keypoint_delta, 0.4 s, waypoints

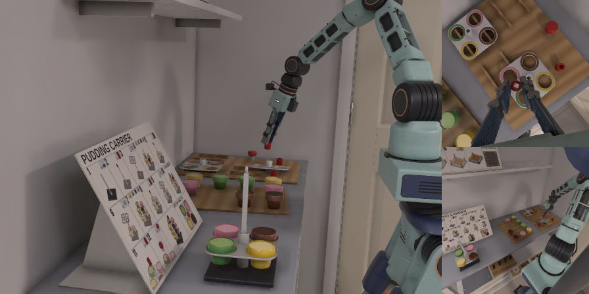R 183 336 1818, -29 94 20, 55 -1 84, 23. Base. Camera 474, 1 20 98, 100 -3 0

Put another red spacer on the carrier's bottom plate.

R464475362504499492483500480
